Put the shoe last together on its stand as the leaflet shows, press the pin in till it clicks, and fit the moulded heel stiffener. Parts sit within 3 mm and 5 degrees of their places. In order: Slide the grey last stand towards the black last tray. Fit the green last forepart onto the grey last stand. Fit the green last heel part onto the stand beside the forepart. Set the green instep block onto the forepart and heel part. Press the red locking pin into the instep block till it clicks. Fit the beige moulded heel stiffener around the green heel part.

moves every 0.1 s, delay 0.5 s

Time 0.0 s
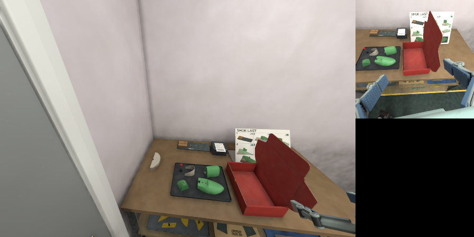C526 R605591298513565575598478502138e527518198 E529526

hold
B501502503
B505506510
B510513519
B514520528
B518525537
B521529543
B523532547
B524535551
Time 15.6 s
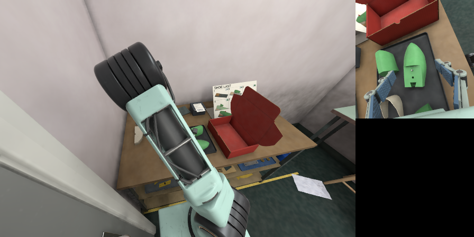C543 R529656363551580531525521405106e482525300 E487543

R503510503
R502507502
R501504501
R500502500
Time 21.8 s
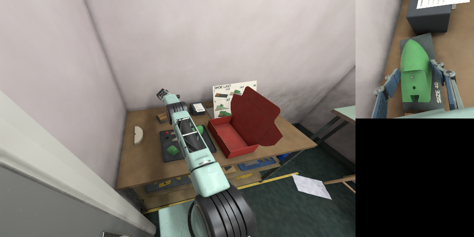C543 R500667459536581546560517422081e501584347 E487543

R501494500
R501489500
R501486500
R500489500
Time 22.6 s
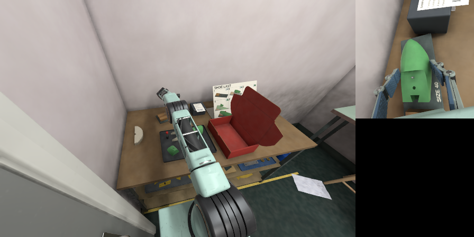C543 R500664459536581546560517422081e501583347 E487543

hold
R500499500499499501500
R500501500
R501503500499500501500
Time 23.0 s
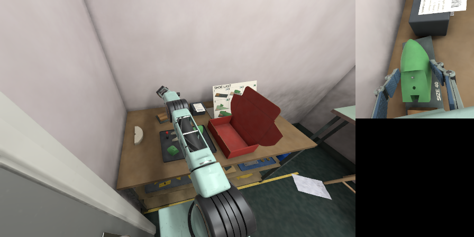C543 R500662459536581546560517422081e501581347 E487543

R500504500
R500504500
R500505499
R500504500
R500505500
R500505500
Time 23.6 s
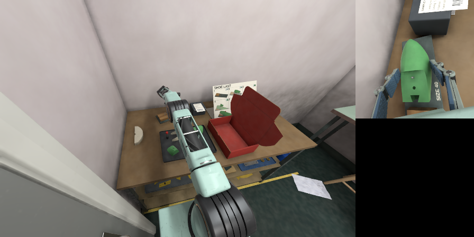C543 R500663459535582545560517422081e502582347 E487543

R500505500
R500504500
hold
R500504500
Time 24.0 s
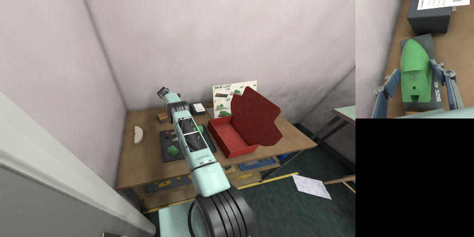C543 R500665459535583544560517422081e502584348 E487543

hold
hold
R501503500500500500518
R500501500
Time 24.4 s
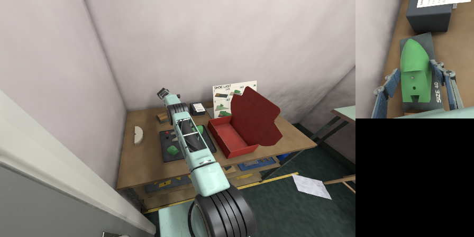C543 R500667459535582544560516422081e502586348 E487543

hold
hold
hold
R500500500
hold
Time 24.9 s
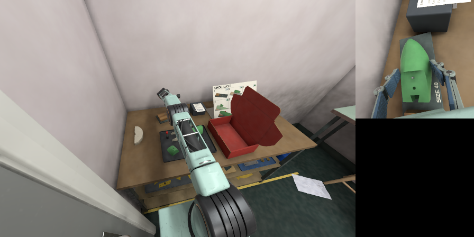C543 R500667459536582544560516422085e502587348 E487543

hold
R500488500500500500522
R500475500
R500466499500502502500
R501466497501505504500
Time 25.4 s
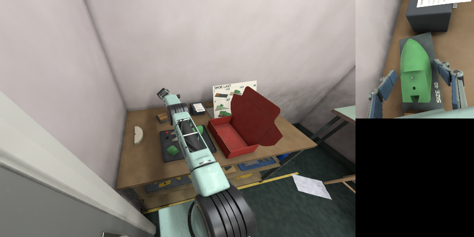C543 R500667459535582544560516422099e502586348 E487543

R504468493502510508500
R507471486502515511500
R511476477501520514500
R515480470500523515500
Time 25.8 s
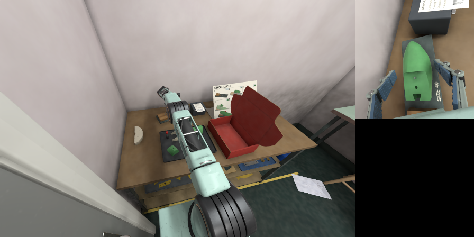C543 R500662459535582545560517422106e502582347 E487543

R518483466499525514500
R520486464498526513500
R520490463496527511500
R520491463494527510500
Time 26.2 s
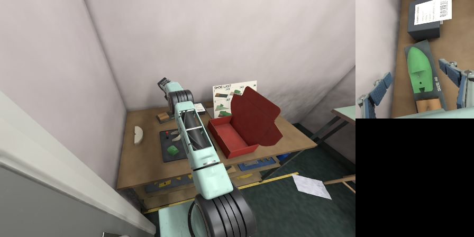C543 R502648456532585542546525415121e505567345 E487543

R519493464493527508500
R521494463492528506500
R521495464491528503500
R521496464490528501500
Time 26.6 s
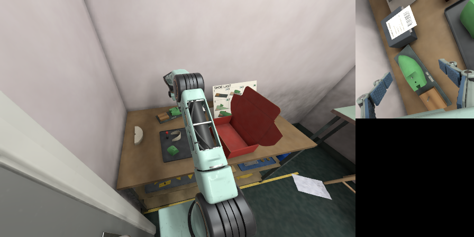C543 R510640441526591532506532405121e511548339 E487543

R520497464490527499500
R521499465489527497500
R520503466488526495500
R519507469488524494500
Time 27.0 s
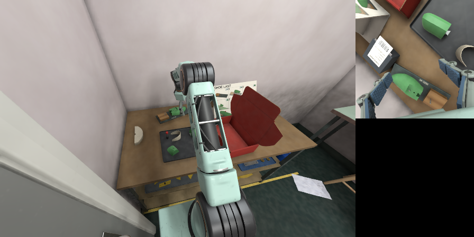C543 R519637425524596515463523410121e516539334 E487543

R516511476490521493500
R512515484492516493500
R507516492494509495500
R504514497497505498500
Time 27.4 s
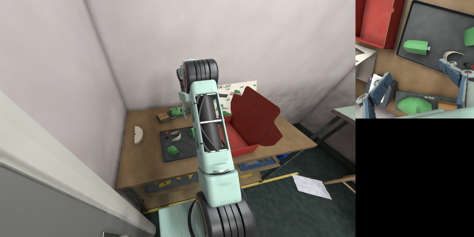C543 R528635409525596492428513432121e518538333 E487543

R503509499499502499500
hold
hold
hold
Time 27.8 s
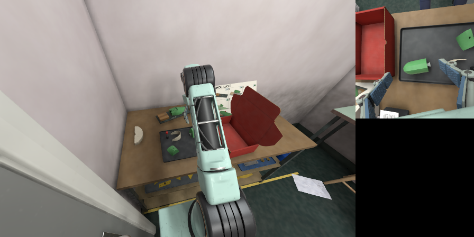C543 R535640398528591471411513456121e517544338 E487543

R503514500
R507528500
R508532501
R507528501
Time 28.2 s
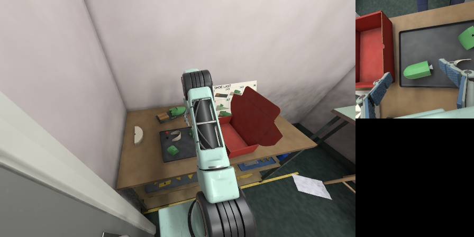C543 R536644398529590467410514459121e517548340 E487543

R505523500
R503520500
R502517500
R502513501
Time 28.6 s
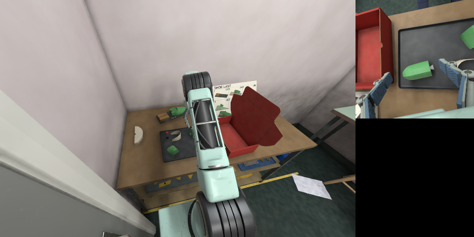C543 R538650398529590467410514459121e518551341 E487543

R502509501
R501505500500501500500
R500502500
hold
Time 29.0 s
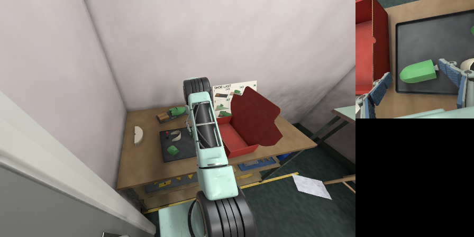C543 R540661398529590467410514459121e519557344 E487543

hold
R500500500500500500466
hold
hold
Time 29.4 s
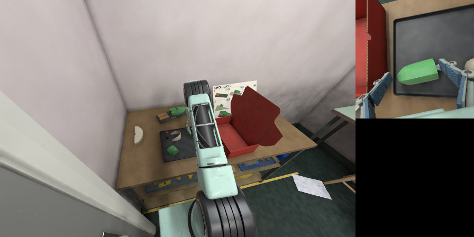C543 R541665398529590467410514459121e519559345 E487543

hold
hold
hold
hold
hold
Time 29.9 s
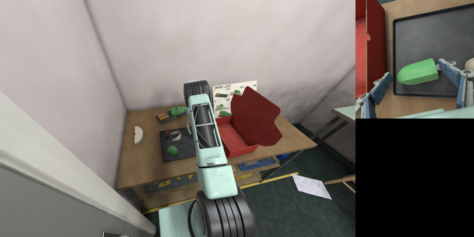C543 R541665398529590466410514460116e519559346 E487543

R500488500
R500476501500498501500
R498472502502494503500e498479491
R496476503502489506500
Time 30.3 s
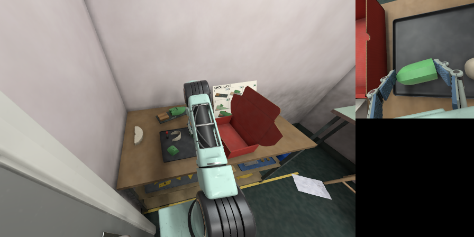C543 R541665398529590466410514460099e519559346 E487543

R491479507503482509500
R488480510504477511500
R484482512505474512500
R481484514506473512500
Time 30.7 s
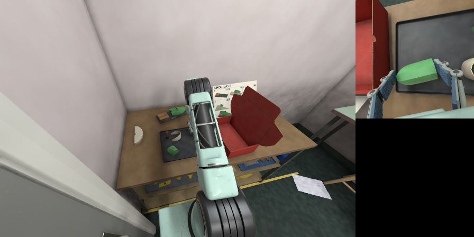C543 R541659398528590467410513458098e519556344 E487543

R479487515506472511500
R479489516506472509500
R479490517507471508500
R478490516507470507500
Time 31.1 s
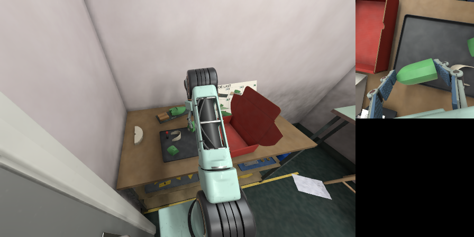C543 R536650401523595479425504434098e521545339 E487543

R478491516507471506500
R477492517507471505500
R478493516507471504500
R478493516507471503500
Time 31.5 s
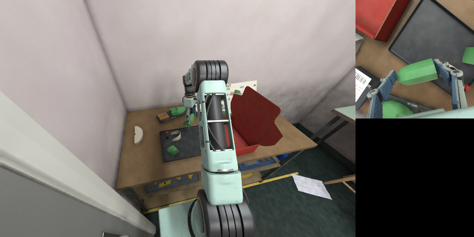C543 R527645408514599495460501408098e525538334 E487543

R478493517508470503500
R478494517508470502500
R478494517508470501500
R477494516508471500500
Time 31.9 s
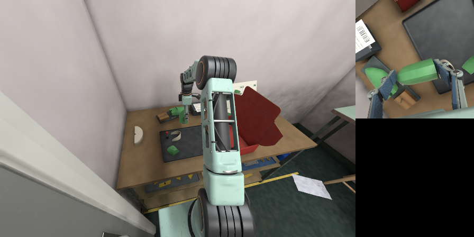C543 R517642415505600508504508400098e528535332 E487543

R477494517509471500500
R477495517509471499500
R477496517509471498500
R477495517509471498500
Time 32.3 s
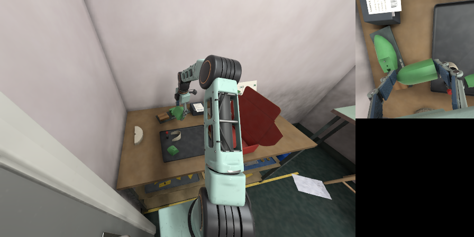C543 R508640423496598519548518414098e531535332 E487543

R477496517509471498500
R477497517509471498500
R476498517509471497500
R478500517509472497500
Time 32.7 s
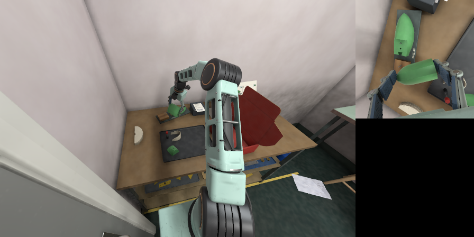C543 R497639430487596526581525447098e534539335 E487543

R478503517510472497500
R479505515509473497500e502529513
R485507510507479497500e512533512
R492507506506486498500e521536511
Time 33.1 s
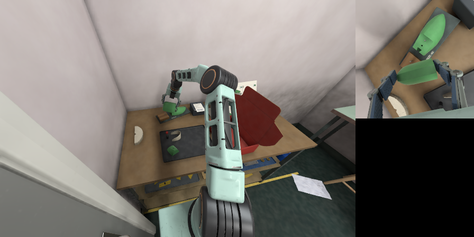C543 R486638438479593530596525491098e535546339 E487543

R496506505505489499500e523543510
R499508505503493500500e516538507
R500511503e509527504
R499507500501499501500e505515503
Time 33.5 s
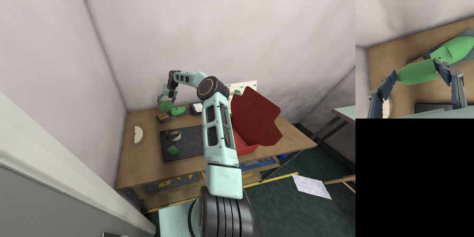C543 R477640444471591530592518534098e535558345 E487543

hold
hold
hold
hold
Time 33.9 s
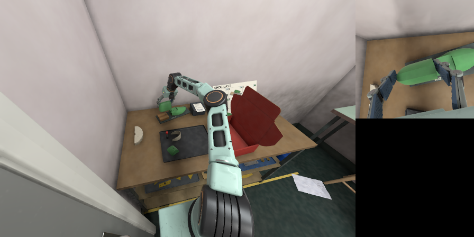C543 R475645446469590531587514548098e542574349 E487543

R500499500
R500500500
R500503499500500499500
R500505499
R500505499500500499500
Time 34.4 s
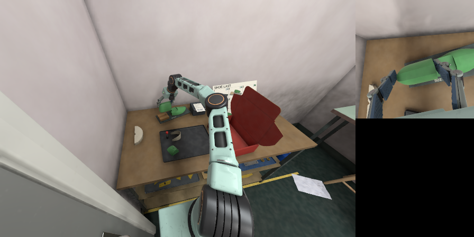C543 R475646447468590531587514548098e543578350 E487543

R501504500500500499500
R500504500500500499500
R500505500500501498500
R501505499
R501504499
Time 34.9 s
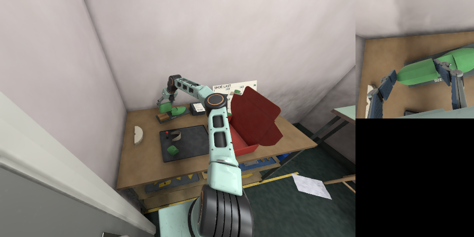C543 R474647446469590531587513548098e543578350 E487543

R501505500
R500505500
R499505499
R500504499
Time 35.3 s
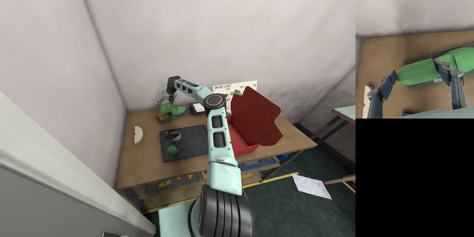C543 R474650447471591531587512548098e542579350 E487543

R500504500
R500504500
R500504500
R501504500
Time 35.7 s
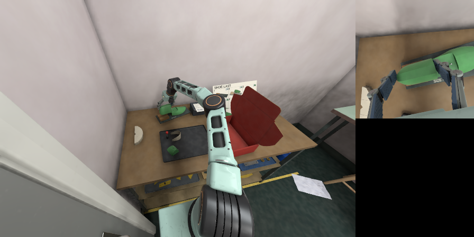C543 R475652446471591531587511548098e542580350 E487543

R501504500
R501505500
R501505500
R501505500
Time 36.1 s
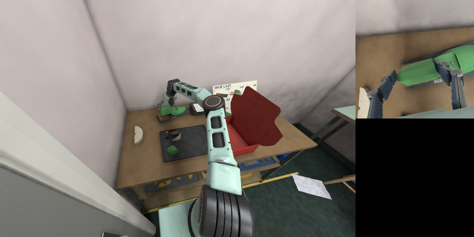C543 R474655446471591531587511548098e542581351 E487543

R501505500
R501504500
R501502500
hold
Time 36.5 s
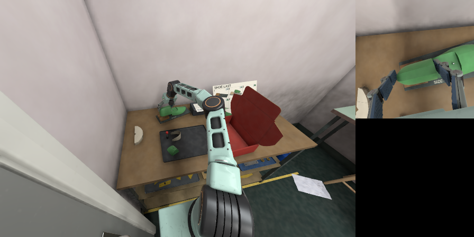C543 R475657446471591531587511548098e542582351 E487543

R501502500500500500500
hold
R501502500500500500517
R501501500
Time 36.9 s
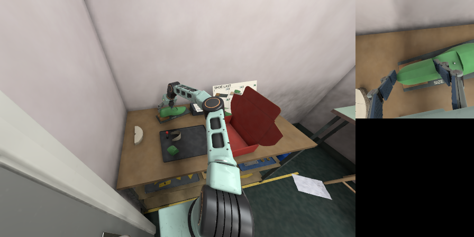C543 R475659447472591531587511547098e542583351 E487543

R500500500
hold
hold
hold
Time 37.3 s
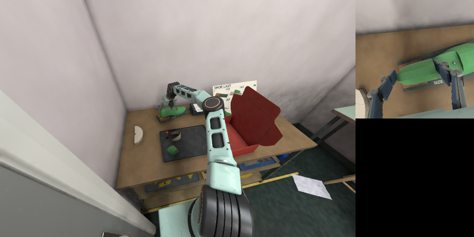C543 R474659447472591532587510547098e542583351 E487543

hold
hold
hold
R500486500
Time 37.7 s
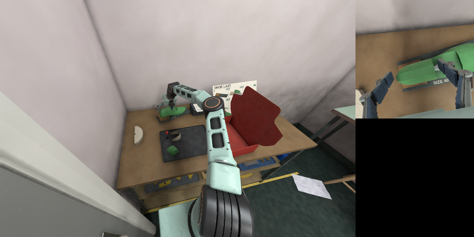C543 R475659446472591532587510547116e542583351 E487543

R500471500
R501457498e503481497
R502452495501500499500
R507458482504500497500
R512469466507500496500
R518482455507500496500e544457473
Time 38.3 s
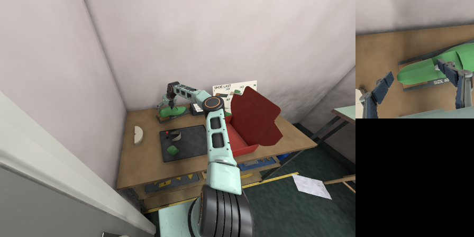C543 R474657446472591532587511547116e542581351 E487543

R521492447506499496500e541459469
R521500443505498496500e536462466
R521503442503498497500e530467465
R521505441501498499500e528472465
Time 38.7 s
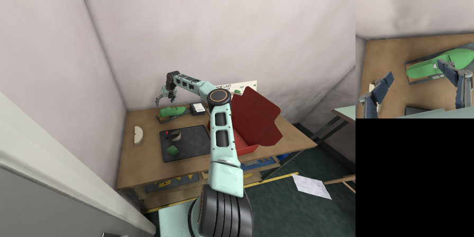C543 R476638443474590535588507547116e547569347 E487543

R522506441499498500500e527477464
R522507443497497501500e527483465
R521508443496496503500e529489464
R520509443494496504500e532496464
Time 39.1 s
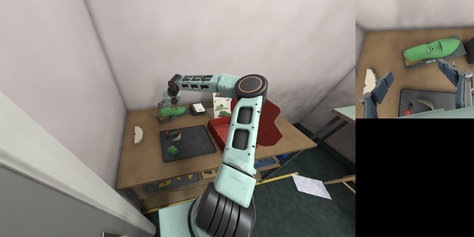C543 R485634421479587545587497548116e564550334 E487543

R520511443492495505500
R518513446491495506500
R516515451491495507500
R511517461492495506500
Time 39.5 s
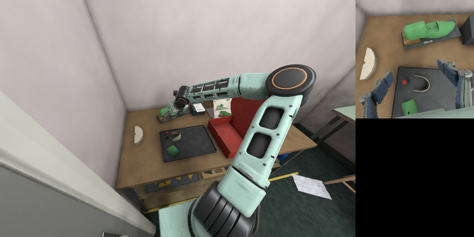C543 R495636395477587545586496551116e576539318 E487543

R506519472492496506500
R501520484494497504500
R498518493
R497512498
